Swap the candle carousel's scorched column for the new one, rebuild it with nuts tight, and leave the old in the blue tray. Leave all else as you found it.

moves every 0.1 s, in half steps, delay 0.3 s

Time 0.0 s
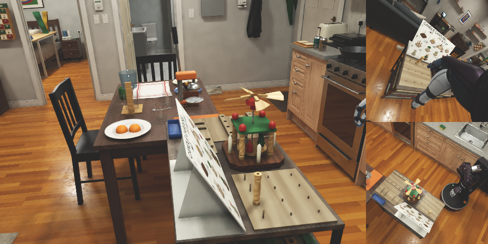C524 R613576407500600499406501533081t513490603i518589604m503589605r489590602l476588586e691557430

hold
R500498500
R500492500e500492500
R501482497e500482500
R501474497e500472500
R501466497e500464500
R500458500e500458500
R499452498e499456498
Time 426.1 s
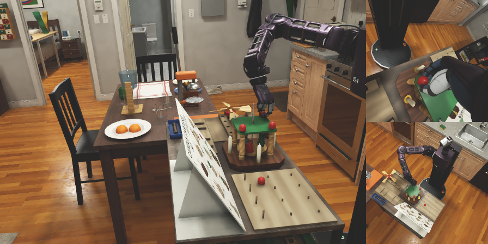C524 R572611520489597524540526412019t512523604i520555605m505555605r492535548l482534543e597537579

R498500501499622503500
R498500501499624503500
R499502503500626500500
R501500502500628500500e481504480
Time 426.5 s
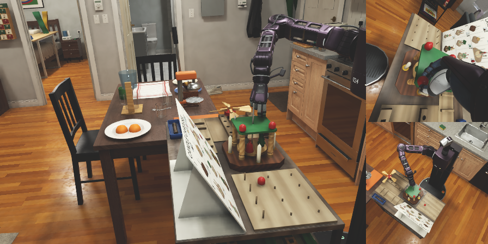C524 R572611520509596525468527409019t512523604i520554605m505554605r492535547l482535543e602539585

R501500502500626500500e471494466
R503502501501626502500e462466449
R503502501501626502500e459440430
R504502500502626499500e461426414
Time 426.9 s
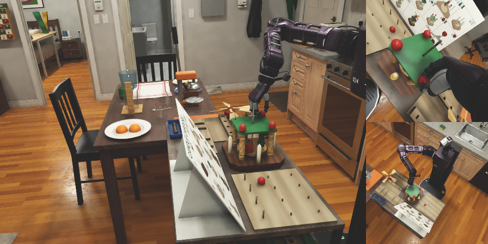C524 R572611520525596509410527466018t512524604i520554605m505554605r491536547l482535543e601541585

R504500500502628499500e468436416
R504500500502628499500e475450424
R506500500502612499500e483464438
R506500498502584499500e489474453
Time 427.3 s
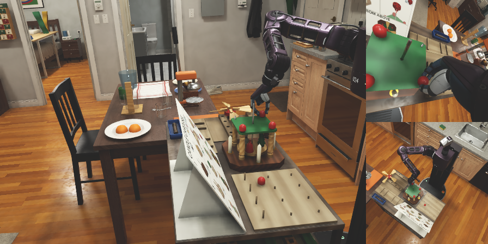C524 R572611520521596483422527556018t512524604i520554605m504555605r491536547l482535543e594531572

R506502498502558499500e494474459
R506502498502542499500e503438423
R501500497502526499500e507440428
R499500498
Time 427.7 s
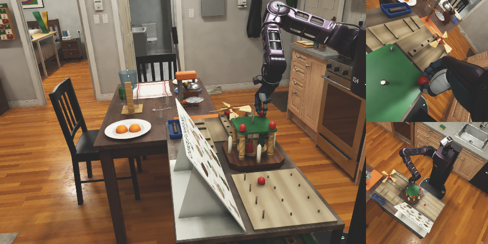C524 R572611520504596473483527595018t512524604i520554605m505555605r491536547l482535543e590523560

hold
hold
R501502497502498499500t503509498m500495498
R501500497502484499500t502505499i499497499m500498499e499506507
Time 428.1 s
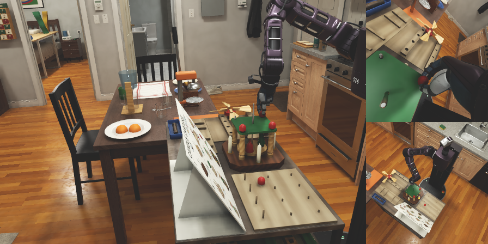C524 R572611520499596474503526596018t513525604i520555605m505555605r491536547l482535543e591514550

R499500498502464499500t500500499i500501500m500501500e497516525
R497502497500430500500t500498500i500503500m500503500e499530550
R497502497500402500500t499496500i500504500m500505500e504536563
R498500496500384500500t499493501i500507500m500507500r500500501l500499502e512538573
